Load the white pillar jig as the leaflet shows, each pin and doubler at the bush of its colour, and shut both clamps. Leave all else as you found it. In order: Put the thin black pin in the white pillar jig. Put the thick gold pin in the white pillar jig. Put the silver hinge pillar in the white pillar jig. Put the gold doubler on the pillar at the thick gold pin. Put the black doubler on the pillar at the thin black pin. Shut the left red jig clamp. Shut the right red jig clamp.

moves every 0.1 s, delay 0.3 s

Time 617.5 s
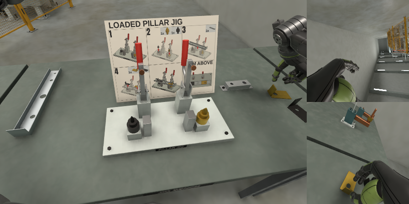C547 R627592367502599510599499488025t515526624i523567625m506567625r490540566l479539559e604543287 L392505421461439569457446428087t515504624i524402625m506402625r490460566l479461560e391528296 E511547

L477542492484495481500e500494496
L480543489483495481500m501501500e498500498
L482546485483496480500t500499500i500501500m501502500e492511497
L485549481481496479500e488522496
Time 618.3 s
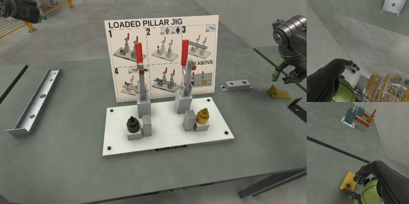C547 R627592367502599510599499488025t515526624i523567625m506567625r490540566l479539559e604543287 L370550413434513574432446450083t516502624i524404625m507404625r490460566l479461560e385533291 E511547

L506540459477499475500t500498500i500501500m500502500
L509535454476500475500t500496500i500502500l500500499
L512528451476501475500t500499500
L515519447476503474500i500501500
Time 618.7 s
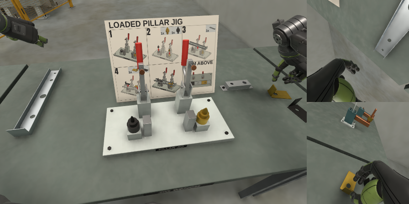C547 R627592367502599510599499488025t515526624i523567625m506567625r490540566l479539559e604543287 L371572396446559560416460465081t515501624i524405625m507405625r490460566l479461560e381538287 E511547

L517511445476504474500t500501500m500501500e495504491
L515504450479505477500l500500501e496504492
L512498458484505482500e496504494
L508498473490503489500e498500496
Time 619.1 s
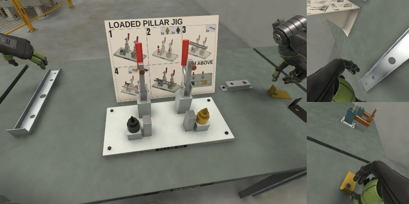C547 R627592367502599510599499488025t515526624i523567625m506567625r490540566l479539559e604543288 L378583373479591535403485480078t515500624i524407625m507406625r490460566l479461559e378542282 E511547

L504498489495501496500e501499500
hold
hold
L500499499
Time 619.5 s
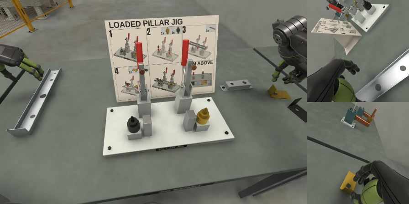C547 R627591367502599510599499488025t515526624i523567625m506567625r490540566l479539559e604543288 L382583361497598521401500486078t515500624i524407625m507407625r490460566l479461560e377543280 E511547

hold
L501505498
L502522498
L501531498
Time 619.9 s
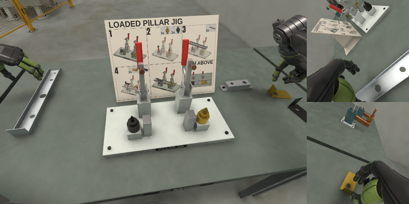C547 R627591367502599510599499488025t515526624i523567625m506567625r490540566l479539559e604543288 L382583361497598521401500486078t515500624i524407625m507407625r490460566l479461560e377542280 E511547

L501520498500499499500
hold
hold
hold
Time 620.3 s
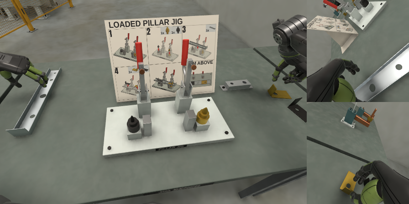C547 R627591367502599510599499488025t515526624i523567625m506567625r490540566l479539559e604543288 L383593361498598520401501486077t515500624i524407625m507407625r490460566l479461560e376545279 E511547

hold
hold
L501497498
hold
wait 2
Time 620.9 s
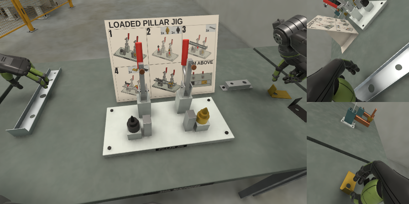C547 R627591367502599510599499488025t515526624i523567625m506567625r490540566l479539559e604543288 L383593361498598520401501485077t515500624i524407625m507407625r490460566l479461560e376546279 E511547

L500509497500500501500
L500520496
L500521496
L501517497
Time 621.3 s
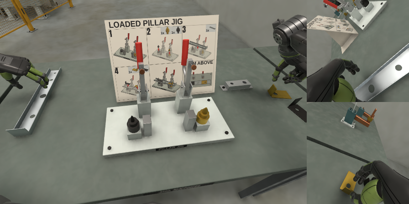C547 R627591367502599510599499488025t515526624i523567625m506567625r490540566l479539559e604543288 L383593360498598521401501485077t515500624i524407625m507407625r490460566l479461560e376546278 E511547

L501515498
L501512498
L500506499
hold
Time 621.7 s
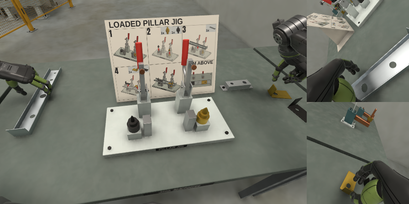C547 R627591367502599510599499488025t515526624i523567625m506567625r490540566l479539559e604543288 L383603359497598520401500485077t515500624i524407625m507407625r490460566l479461560e375548278 E511547

hold
Lt500494500i500506500m500506500
Lt500488500i500512500m500512500
Li500512500m500512500
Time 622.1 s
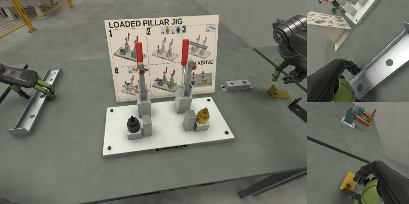C547 R627591367502599510599499488025t515526624i523567625m506567625r490540566l479539559e604543288 L382605359497598520401500485077t515500624i524407625m507407625r490460566l479461560e375549278 E511547

Lt500489500i500512500m500512500
Lt500490500i500499500m500499500
Lt500499500i500501500m500501500
Lt501489499i499505500m499505499r500499498l500500498
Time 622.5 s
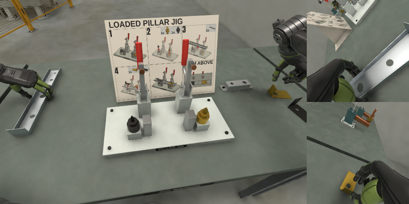C547 R627591367502599510599499488025t515526624i523567625m506567625r490540566l479539559e604543288 L382605359497598520401500485054t515488625i524419626m507419625r490460566l479461560e375549278 E511547

Lt502480496i499513498m499513497r500500497
Lt502474495i499515498m499515496r500500497l501500497
Lr500500497
Lt502471493i499516497m500516496r500500497l501499497
Lr500500497
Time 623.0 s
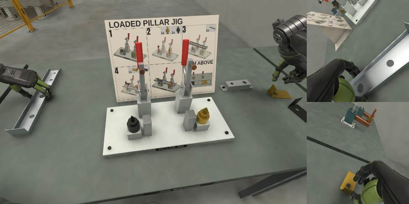C547 R627591367502599510599499488025t515526624i523567625m506567625r490540566l479539559e604543288 L382605359497598520401500485050t515486624i524420625m506420625r490460563l479461557e375549278 E511547

Lr500500497l500500498
Lr500500497l500500498
L501497498
L501495498r500499498l500499498
L501488499
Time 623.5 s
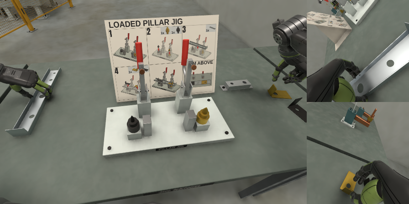C547 R627591367502599510599499488025t515526624i523567625m506567625r490540566l479539559e604543288 L382605359497598520401500485050t515486624i524420625m507420625r490460559l479460554e375549278 E511547

R501499498 L502479499
L504469499r499499499l500499499
L509460498501498501500
L525455496500494501500
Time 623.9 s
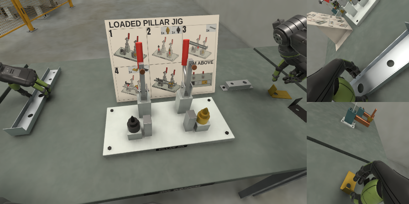C547 R627591367502599510599499488025t515526624i523567625m506567625r490540566l479539559e605543287 L383602359497598520401500485050t515486624i524421625m507421625r491459557l479459552e375548277 E511547

L540454495500491500500r500499499l500500499
L548454494500489500500
L549455493500488500500
L550456492500488500500
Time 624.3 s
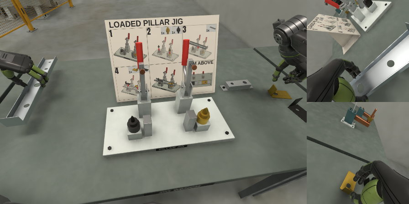C547 R627591367502599510599499488025t515526624i523567625m506567625r490540566l479539559e605543287 L392584358495598520403499478050t515486624i524421625m507421625r490458556l478458551e374547273 E511547

L550458491500487499500e502489502
L552461487501485499500e503486504
L554465483501484500500e504486506
L555470478500482500500e506483509
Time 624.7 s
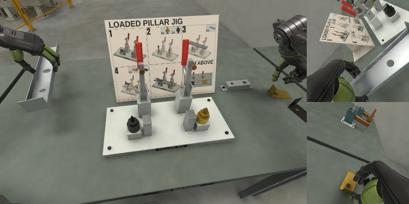C547 R627592367502599510599499488025t515526624i523567625m506567625r490540566l479539559e605543287 L414566355491598519408499460050t515486624i524421625m507421625r490458556l478458551e374544272 E511547

L556473476500481499500e509478512
L556476473500480499500e513471514
L556480470500479500500e517465516
L555484468500478500500e524459518
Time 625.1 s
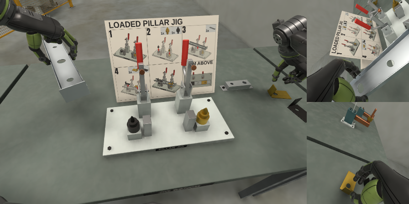C547 R627592367502599510599499488025t515526624i523567625m506567625r490540566l479539559e604543287 L437554347486598517422500437050t515486624i524421625m507421625r490458556l478458551e376537276 E511547

L555487468500478499500e532453519
L555489467500477499500e542447518
L554491467500477499500e551445516
L554495468500478499500e560447512
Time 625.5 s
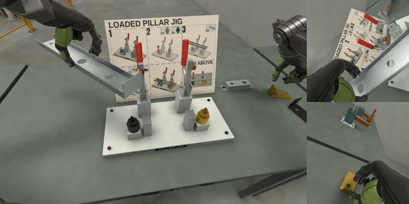C547 R627591367502599510599499488025t515526624i523567625m506567625r490540566l479539559e604543288 L461548333482598512446500416050t516486624i524421625m507421625r490458556l478458551e386519284 E511547

L554498471500478499500e568452508
L553503474500479500500e573460505
L551510479500480500500e574470503
L546520487500482499500e569483505
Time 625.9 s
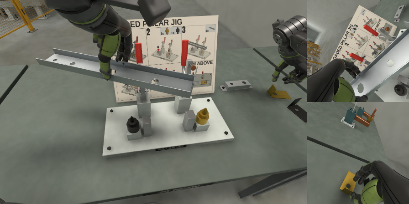C547 R627592367502599510599499488025t515526624i523567625m506567625r490540566l479539559e604543288 L485547320479598505477500403050t516486624i524421625m507421625r490458556l478458551e412496289 E511547

L540529496500485499500e563496509
L532536505500489499500e553506513
L525540510501493499500e544512515
L518534511501495500500e534513514
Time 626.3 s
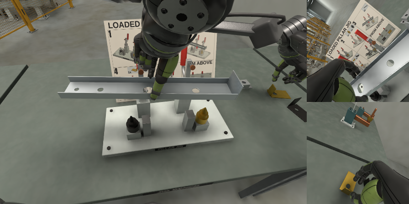C547 R627592367502599510599500488025t515526624i523567625m506567625r490540566l479539559e603543288 L505556314479598499504500400050t516486624i524421625m507421625r490458556l478458551e442487292 E511547

L513525508500496500500e526512510
L506513503
L501502500
hold
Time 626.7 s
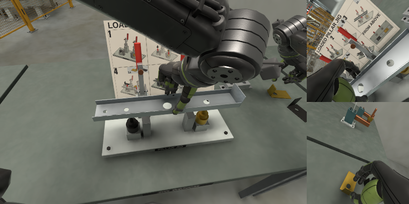C547 R626592367502599510599500488025t515526624i523567625m506567625r490540566l479539559e603543287 L515572318478598497514500401050t516486624i524421625m507421625r490458556l478458551e458493297 E511547

hold
hold
hold
L498498500
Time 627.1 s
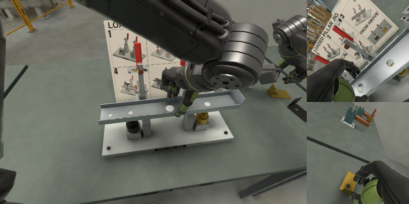C547 R627592367502599510599499488025t515526624i523567625m506567625r490540566l479539559e604543287 L516573318479598497514500401050t516486624i524421625m507421625r490458556l478458551e459493298 E511547

L497498500
hold
Lt500471493i498515498r500499500
hold
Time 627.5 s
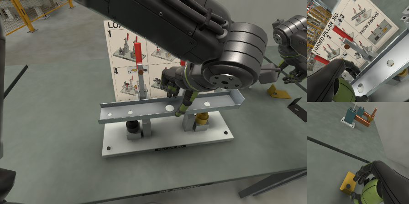C547 R626592367502599510599500488025t515526624i523567625m506567625r490540566l479539559e604543287 L515573319479598497514500401050t516486624i524421625m507421625r490458556l478458551e459493298 E511547

hold
L499499498
L499501498
L500502499
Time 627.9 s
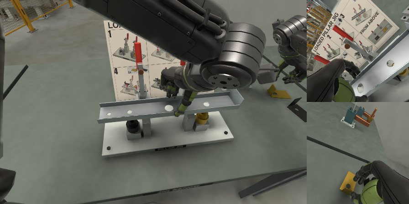C547 R626592367502599510599500488025t515526624i523567625m506567625r490540566l479539559e604543287 L515573319479598497514500401050t515486624i524421625m507421625r490457556l478458551e459493298 E511547

L500503499500499500500
L500503499
L499503499
L499503499
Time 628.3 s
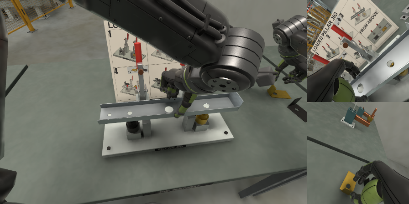C547 R627592367502599510599500488025t515526624i523567625m506567625r490540566l479539559e604543287 L515575318479598497514500401050t515486624i524421625m507421625r490457556l478458551e460494298 E511547

L499503499
L499503499
L499503499
L499503499
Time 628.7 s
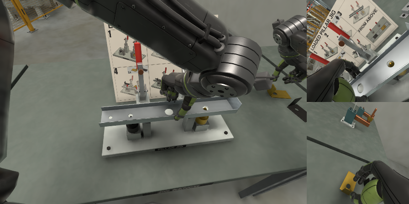C547 R626592367502599510599500488025t515526624i523567625m506567625r490540566l479539559e604543287 L516578318479598497515500401050t515486624i524421625m507421625r490457556l478458551e461495299 E511547

L499503499
L499503499
L499503499
L499503499
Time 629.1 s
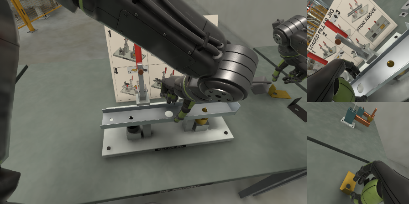C547 R626592367502599510599500488025t515526624i523567625m506567625r490540566l479539559e604543287 L516580318479598497515500401050t515486624i524421625m507421625r490457556l478458551e462496300 E511547

L499503499
L499501499
hold
hold
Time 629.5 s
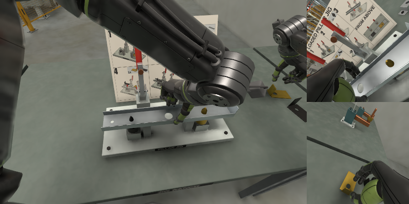C547 R626592367502599510599500488025t515526624i523567625m506567625r490540566l479539559e604543287 L516583318479598497515500401050t515486624i524421625m507421625r490457556l478458551e463497301 E511547

R498511500
R498522502
R498523501
R498516500
R498508499
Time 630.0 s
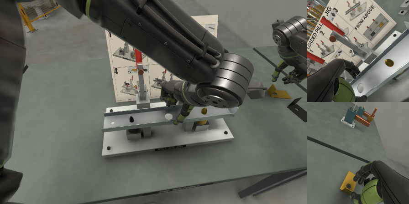C547 R626596367502599510599500488025t515526624i523567625m506567625r490540566l479539559e603546288 L516583318479598497515500401050t515486624i524421625m507421625r490457556l478458551e463497301 E511547

R499501499 Lt502471494m499515497
R499499499
Rt500504500i500496500m500496500
hold
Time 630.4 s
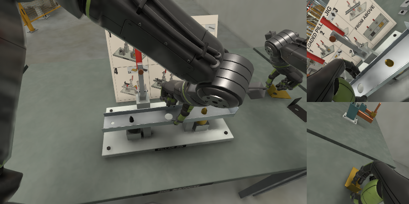C547 R626602368502599510599500488025t515526624i523567625m506567625r490540566l479539559e603548288 L516583318479598497515500401050t515486624i523421625m507421625r490457556l478458551e463497301 E511547

Rt500504500i500496500
Rt500504500i500496500m500496500
Ri500496500
Rt500504500i500496500m500496500
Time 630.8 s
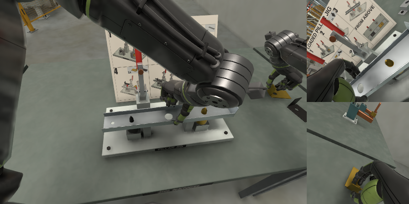C547 R626602368502599510599500488018t515530624i523563625m506563625r490540566l479539559e603548288 L516583318479598497515500401050t515486624i523421625m506421625r490457556l478458551e463497301 E511547

Rt500504500i500496500m500496500
Rt500504500i500496500m500496500
Rt500504500i500495500m500496500
Rt500504500i500495500m500496500
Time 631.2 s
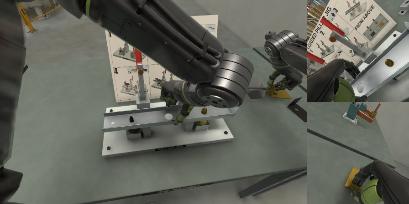C547 R626602368502599510599500488009t515534624i524558625m506559625r490540566l479539559e603548288 L516583318479598497515500401050t515486624i523421625m506421625r490457556l478458551e463497301 E511547

Rt499504500i500495500m500496500
Rt499502500i500499500m500496500
Rt500504498i499497498m500499499
Rt501513495i498494497m500496497r500500498l500500498
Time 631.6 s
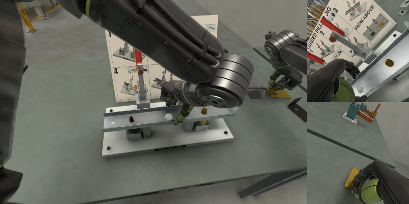C547 R626602368502599510599499488001t515538625i524554626m506554625r490540566l479539559e603548289 L516583318479598497515500401050t515486624i523421625m506421626r490457556l478458551e463497301 E511547

Rt502520492i498490496m500493495r500500497
Rt503521491i498490496m500492495l501500497
Rt503520492m499492496r500500497
Rr500500497l501501498
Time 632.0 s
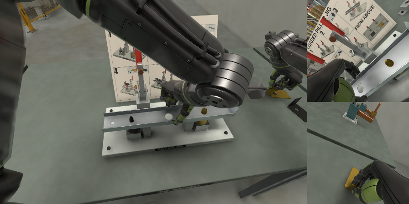C547 R626602368502599510599500488000t515540624i524553625m506553624r490540564l479539558e603548288 L516583318479598497515500401050t515486624i523421625m506421626r490457556l478458551e463497301 E511547

Ri497490496l500500498
Rr500500497l500500498
hold
Rm500491496r500501497l500501498
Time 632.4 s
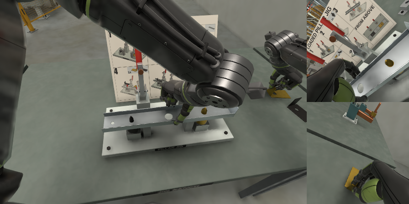C547 R626602368502599510599499488000t515540624i524552625m506554624r490540560l479539555e603549288 L516583318479598497515500401050t515486624i523421625m506421626r490457556l478458551e463497301 E511547

hold
R498498498
R498497498r500501498l500501498
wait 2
Rt503519492r500502499
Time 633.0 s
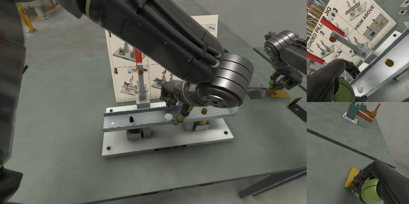C547 R626602367502599510599499488000t515540624i524552625m507553625r490541557l478541552e603548288 L516583318479598497515500401050t515486624i523421625m506421626r490457556l478458551e463497301 E511547

hold
L498500499t501485498i500508499m500508498
R499496499 Lt500501500i500501500m500501500
R499492499 Lt500502500i500498500m500498500
R499485499 L499500499t500504500i500496500m500496500
R496477498500498500500 L499495499t500510500i500489500m500490500r500501502l500501501
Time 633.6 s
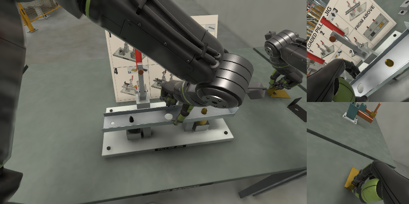C547 R626601367502599510599500488000t515540624i524552625m507553625r490543556l478541551e603548288 L516583318479598497515500401052t515487624i524421625m506420626r490457556l478458551e463497301 E511547

R493469496500496500500e503483497 L499486499t500513500i500486500m500486500r500500504l501503503
R483466490499491499500e510480489 L494477496t500509500i500491500m500491500r500501504l501502505
R468468483498482498500e519483479 L486471490501501499500t500503500i500497500r500503504
R460473480498475498500e521485476 L476468485500501498500r500502504l500500502
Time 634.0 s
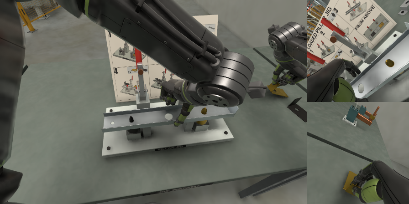C547 R625593367501599510600500491000t516540624i524553625m507554625r490543556l478541551e604544287 L516580318479598497515500401071t515497625i524410626m506411626r490458558l478460552e462496300 E511547

R463478481498473498500e519488476 L465468479500501497500i500501500r500501505l500500502
R468482483498472497500e517492478 L456470479500502497500
R472486485499471497500m498490494l500501500e516496479 L450474488500503496500l501500502
R475487487499471497500e515497479 L447479503500504495500r500500501
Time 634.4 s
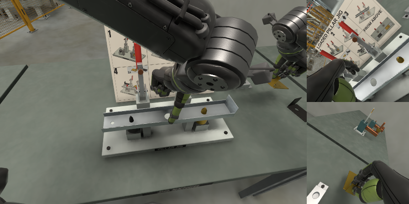C547 R610581360502600509597496525000t516540624i524553625m507554625r490543556l478541551e613536278 L506567312482598498513500401078t515500624i524407625m506407626r490460563l478461556e447489295 E511547

R478488487499471497500e514498479 L449488520500505495500t500499500l500500502
R479488488500471497500e514499478 L452495532500504495500l500500502
R480490488500472498500e513501479 L455501536500504495500
R481489488501472498500e512502479 L457505535500504495500
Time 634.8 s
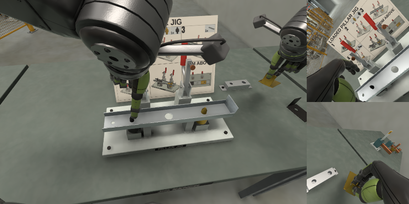C547 R600575354503600508576492564000t515540624i524553625m505553625r490543556l478542551e620535269 L485558314489599500507500400078t515500624i524407625m506407626r490460566l479461558e416493290 E511547

R482489487502471497500e511502479 L456508531501503496500
R482490487502471498500 L456510526501502498500
R482489487502472498500 L456512521500501498500
R483490488502472498500 L455514517500501498500
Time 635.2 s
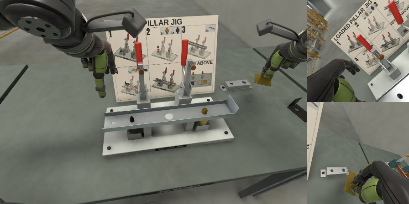C547 R592571349504599511541488590000t515540624i524553626m505553625r490543556l478542551e625535259 L465560329497600500501500400077t515499624i524407625m506407626r490460566l479461560e392512286 E511547

R484491488503471498500 L455515514
R484491488503471499500 L458514512501501500500
R484491488503472499500 L466512508
R485491488503472499500 L476508506
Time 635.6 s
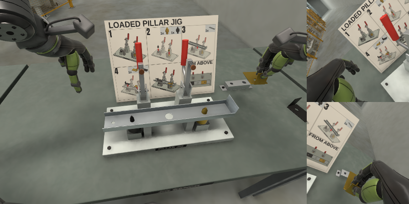C547 R584567344502599516498484599000t515540624i524553626m505553625r490543556l478542551e629538252 L446566338500600500499500400077t515499624i524407625m506407626r490460566l479461560e378531278 E511547

R485492488503471500500e503503492 L489503503500500500500
R485492488504471500500e502501494
R485492488504471500500e501504499
R484493489503471501500
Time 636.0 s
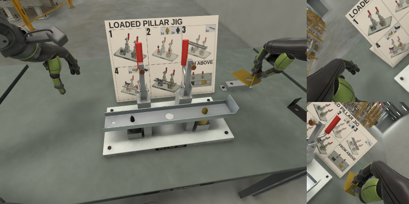C547 R577564339496598520457480588000t515540624i524553626m505553625r490543556l478542551e631540248 L435570341500600500499500400077t515499624i524407625m506407626r490460566l479461560e374541273 E511547

R483494488503471501500t503518493i497488495m501491495 L500499499
R483494488504472501500
R482495488504472501500
R482497488503471502500
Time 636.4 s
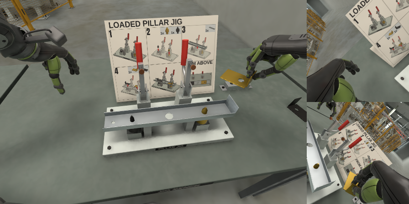C547 R569561334486597521423476560000t515540624i524553625m505553625r490543556l478542551e630542250 L435570341500600500499500400077t515499624i524407625m506407626r490460566l479461560e373541273 E511547

R480499487503471502500e493503519
R478503486503471502500e492504520
R474511484502472503500e491507521
R472517484501475503500
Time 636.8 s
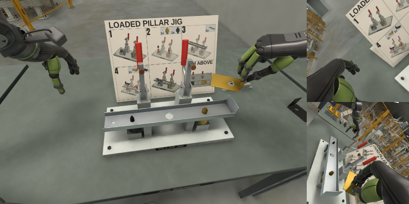C547 R560560329476595518406472521000t516540624i524553625m507553625r490543556l478542551e628544256 L435570341500600500499500400077t515499624i524407625m506407626r490460566l479461560e374541273 E511547

R474518486501480502500
R481514489501486502500
R491507494
hold
